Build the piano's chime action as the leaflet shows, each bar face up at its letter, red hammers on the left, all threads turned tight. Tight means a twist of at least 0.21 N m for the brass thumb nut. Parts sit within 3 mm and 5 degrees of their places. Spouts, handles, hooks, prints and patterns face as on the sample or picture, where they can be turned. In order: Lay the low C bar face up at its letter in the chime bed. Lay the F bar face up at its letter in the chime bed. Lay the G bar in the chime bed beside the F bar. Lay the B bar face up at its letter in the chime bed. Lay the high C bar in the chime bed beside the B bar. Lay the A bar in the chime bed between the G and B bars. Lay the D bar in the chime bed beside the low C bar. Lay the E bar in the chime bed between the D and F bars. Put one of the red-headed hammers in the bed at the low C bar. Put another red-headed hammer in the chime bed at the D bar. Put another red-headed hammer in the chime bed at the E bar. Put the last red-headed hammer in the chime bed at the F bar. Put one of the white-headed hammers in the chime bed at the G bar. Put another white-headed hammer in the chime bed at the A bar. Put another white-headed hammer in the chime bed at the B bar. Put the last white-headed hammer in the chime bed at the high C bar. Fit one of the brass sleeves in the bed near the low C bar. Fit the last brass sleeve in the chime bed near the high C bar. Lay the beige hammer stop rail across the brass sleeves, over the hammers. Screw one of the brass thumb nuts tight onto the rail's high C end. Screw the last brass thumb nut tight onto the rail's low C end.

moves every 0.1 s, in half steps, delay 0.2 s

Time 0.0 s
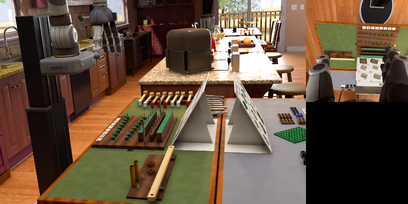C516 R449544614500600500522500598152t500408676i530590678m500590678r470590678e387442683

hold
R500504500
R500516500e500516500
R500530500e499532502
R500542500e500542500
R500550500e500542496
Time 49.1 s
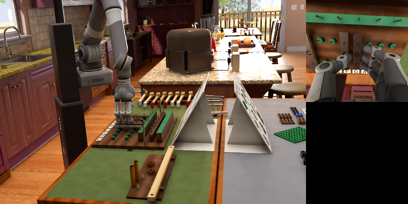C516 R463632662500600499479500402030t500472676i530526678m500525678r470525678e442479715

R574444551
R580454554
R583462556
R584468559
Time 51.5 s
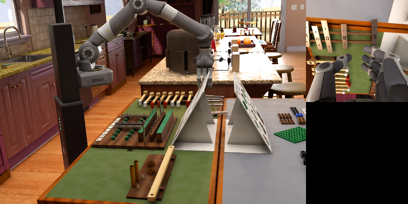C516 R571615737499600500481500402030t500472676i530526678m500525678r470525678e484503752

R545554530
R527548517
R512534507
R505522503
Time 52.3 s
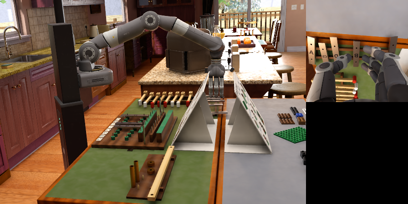C516 R587632748500600500482500402030t500472676i530526678m500525678r470525678e496524756

hold
R491510500t500504500i500497500m500496500r500496500
R481520501500498500500t500510500i500490500m500495500r500490500
R475532504m500495500r500495500
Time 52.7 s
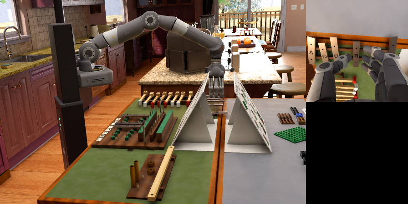C516 R587632747500600500482500402030t500472676i530525678m500525678r470525678e496524756

R472538505500498500500t500505500i500496500m500495500r500495500e497492496
R478540502t500503500i500497500m500495500r500497500
R491534500t500501500i500499500m500499500r500499500
R497526501t500506498i500497499m500498499r500497499
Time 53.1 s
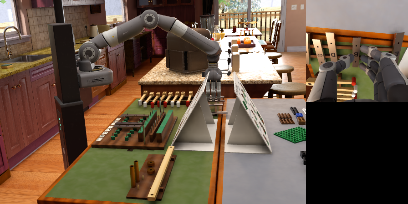C516 R581640748500600500483500401015t500481676i530517678m500519678r470518678e495522755

R499516502t500502500i500499500r500499500
Rt500506498i500497499m500496499r500496499
Rt500498501i500500501m500499501r500500501
Rt500502500i500499500m500499500r500499500
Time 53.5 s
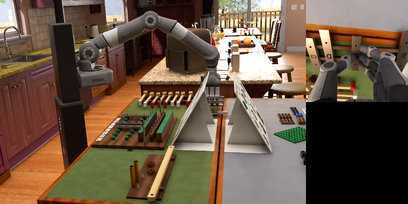C516 R580645748500600500483500401010t500484675i530515677m500517677r470515678e496524755

Rt500497502i500501501m500500501r500501501
Rt500502501i500497500m500496500r500496500
Rt500504500i500496500r500495500
R500502500t500505500i500495500m500495500r500495500
Rt500502500i500495500m500495500r500498500
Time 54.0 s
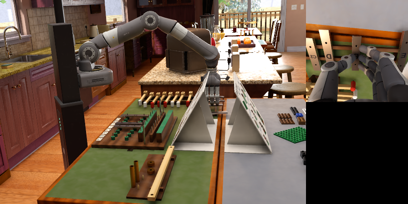C516 R580644748500600500483500401006t500485676i530514678m500514678r470513678e496524755

Rt500501500i500499500m500499500
Rt500506497i500497498m500498498r500496498
Rt500512495i500495497m500495497r500494497
Rt500515493i500492497m500493497r500492497
Ri500492497
R500502500
R500500500
hold
R500498500
R500494500
R500488500
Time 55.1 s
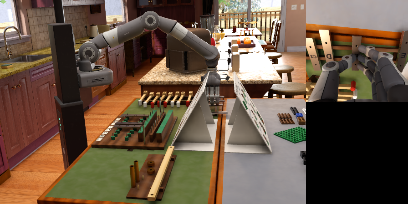C516 R580644748500600500483500401003t500486676i530512678m500512678r470512679e496524755

R500480500
R500476500
R498478499
R500484500
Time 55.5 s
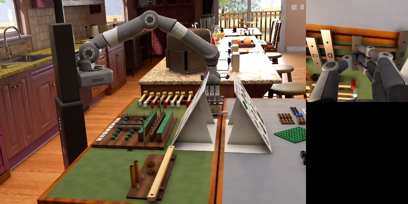C516 R581642748500600500483500401003t500486676i530512678m500512678r470512679e495523755

R500490500
hold
hold
hold
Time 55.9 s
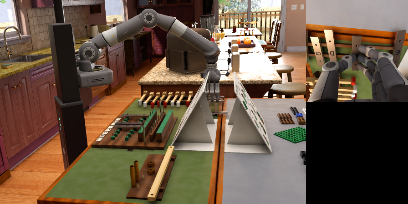C516 R580638748500600500483500401003t500486676i530512678m500512678r470512679e494521755

R495490502500496500500
R483478502500492500500
R460466502500484500500
R435462502500476500500
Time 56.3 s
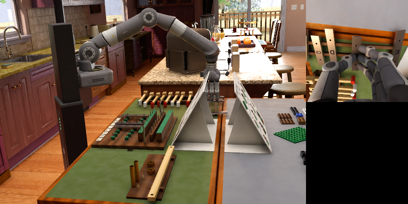C516 R580637748500600500485500401003t500486676i530512678m500512678r470512679e494520755

R418464502500468500500
R412470501499464502500
R414476498499464502500
R415478496501464503500
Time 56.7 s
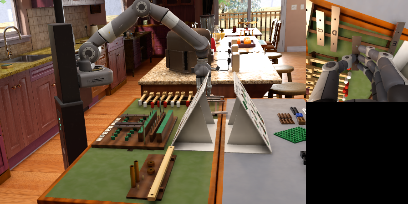C516 R565630749501600500505500400003t500486676i530512678m500512678r470512679e485505755

R414480493501462503500e449446476
R418484491499464502500e449452476
R422486488499464502500e449458480
R423486486501464503500
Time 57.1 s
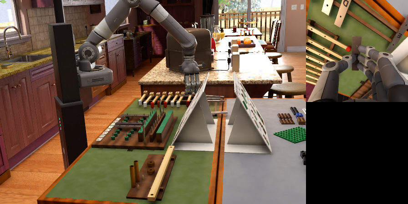C516 R546625748501600500533500406003t500486676i530512678m500512678r470512679e473491751

R425486486501464503500
R427488482500464500500
R428490480500464500500
R430490477501464503500
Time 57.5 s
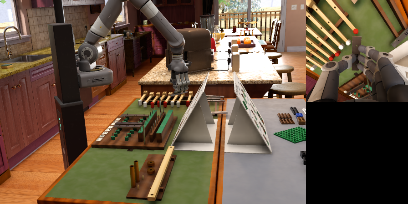C516 R529622745501600500558500418003t500486676i530512678m500512678r470512679e462482747

R434490474501464503500
R435492473499464502500
R436492471499464502500
R438494467501464503500
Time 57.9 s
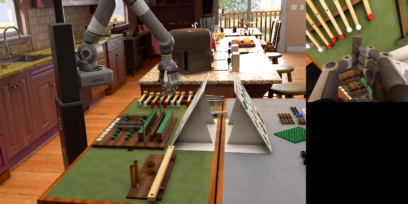C516 R512620739501600500581499441003t500486676i530512678m500512678r470512679e448475743

R442494465502464501500
R444494464500464500500
R444494461499464502500
R447496459499462502500
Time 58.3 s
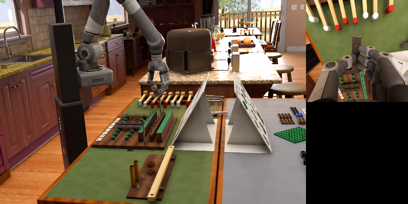C516 R501619732501600500592500462003t500486676i530512678m500512678r470512679e441472741

R451496456500462500500
R450496454500464500500
R451496452499464502500
R455498449499464502500
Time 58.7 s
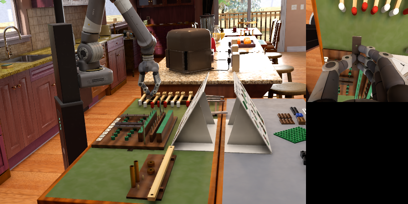C516 R489618723501600500599499490003t500486676i530512678m500512678r470512679e433470740

R456498448499464502500
R460498445499464502500
R461500443499462502500
R463500440500462500500
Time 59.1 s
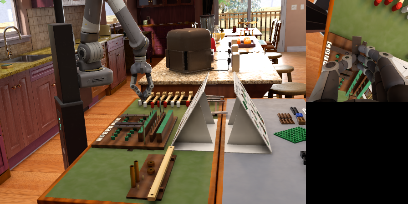C516 R479617712500600500599500517003t500486676i530512678m500512678r470512679e428468738

R464500438500464500500
R467502436499464502500
R470504435497462501500
R472504431498462499500
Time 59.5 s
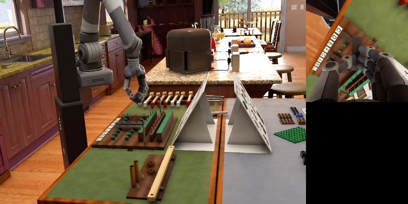C516 R471618698500600501590499544003t500486676i530512678m500512678r470512679e425468735

R471504429500464500500
R473506425499464502500e496510454
R476508424499464502500
R480508422500464500500
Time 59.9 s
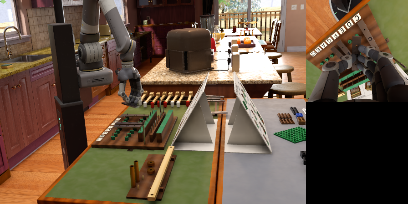C516 R464619683500600501574499567003t500486676i530512678m500512678r470512679e425470728

R482510421498464499500
R483514419497464501500
R484518415497462501500
R486522414498464499500
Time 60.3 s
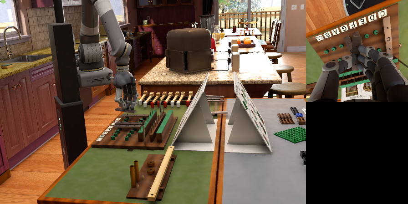C516 R460621666500600501552499585003t500486676i530512678m500512678r470512679e424474716

R490526421500468500500
R493530434500472500500
R495532451498480499500
R497530469497488501500
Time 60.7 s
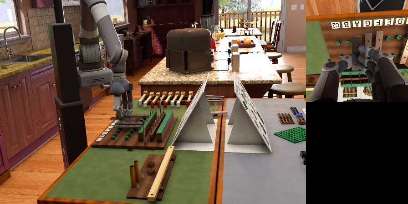C516 R457627646500600501526499597003t500486676i530512678m500512678r470512679e423482699

R498524483497494501500
R500516496
R500506500
R500502500
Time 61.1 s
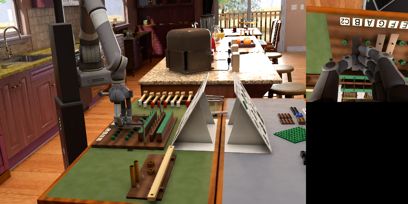C516 R457633641500600500520500598003t500486676i530512678m500512678r470512679e424487693

hold
hold
hold
R502504501
R502512501
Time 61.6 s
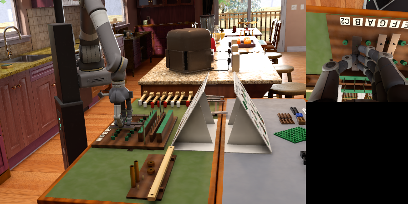C516 R457633641500600500520500598003t500486676i530512678m500512678r470512679e424487693

R502516501
R500516500
R500518500
R500518500
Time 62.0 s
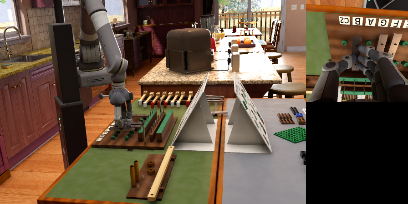C516 R457636642500600500520500598003t500486676i530512678m500512678r470512679e425488692

R500514500
R500508500
R500504500
hold
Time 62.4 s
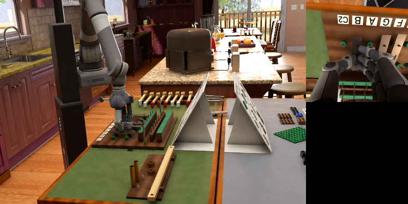C516 R457639641500600500520500598003t500486676i530512678m500512678r470512679e426490690

hold
Rt500512494i500494497m500495497r500494497
Rt500502497i500502499m500502499r500502498
Rt500491499i500510499m500510499r500510499
Rt500486500i500511500m500512500r500511500
Rt500486501i500511501m500511501r500511501
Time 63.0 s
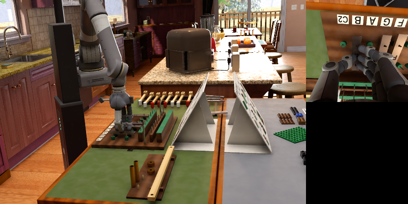C516 R457640641500600500520500598003t500486676i530513678m500513678r470512678e426490690

Rt500492501
hold
hold
hold
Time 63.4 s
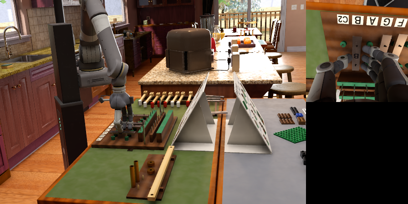C516 R457640641500600500520500598028t500473676i530524678m500525678r470524678e426490690

hold
R501492503
R502480505
R504464521
R511452545
R521450572
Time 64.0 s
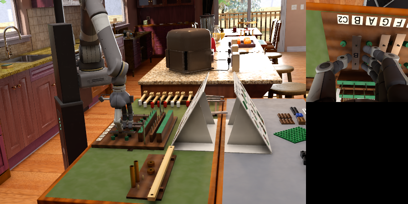C516 R457638642500600500520500598029t500473676i530525678m500525678r470525678e425489691

R527456591
R530466597
R534474602
R539480602503498499500
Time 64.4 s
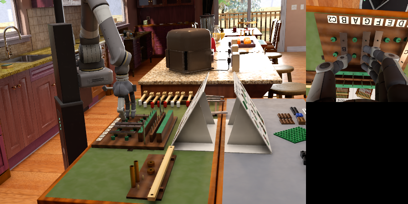C516 R462627659500600499520501598029t500473676i530525678m500525678r470525678e425478708

R542484601
R542488600
R547490600
R550492599
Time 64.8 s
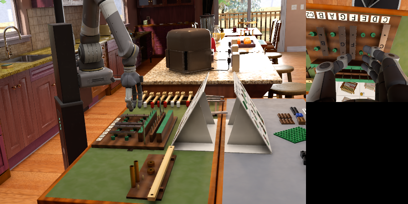C516 R471623681500600500520500598029t500473676i530525678m500525678r470525678e427473720

R552494596
R554496595
R558498592
R561500592500498500500
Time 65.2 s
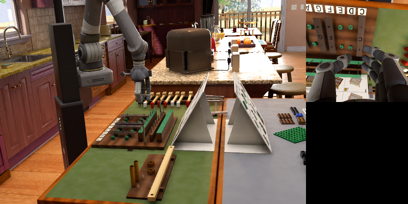C516 R480621700500600500520500598029t500473676i530525678m500525678r470525678e430471727

R565500589
R567502588
R569502585
R573502582
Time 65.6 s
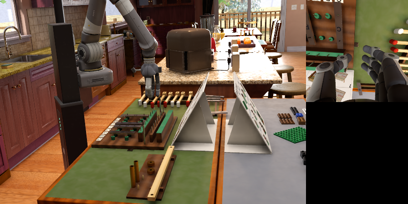C516 R495621723500600499519501598029t500473676i530525678m500525678r470525678e439472734

R576504582
R578506578
R580506575e558530507
R582506574e559532510
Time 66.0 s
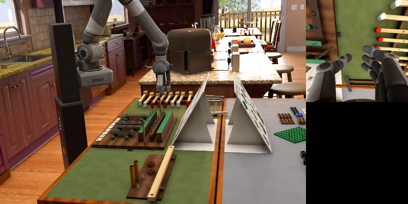C516 R510621739500600499519501598029t500473676i530525678m500525678r470525678e448475736

R584508570
R585508569501498498500
R587510565
R590510560
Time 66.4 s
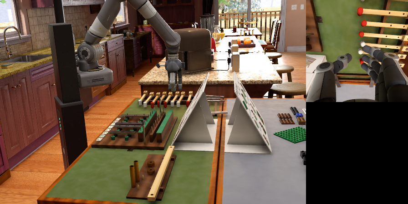C516 R530623757499600499519501598029t500473676i530525678m500525678r470525678e465485741

R593510559
R594512558
R593514555
R593514550
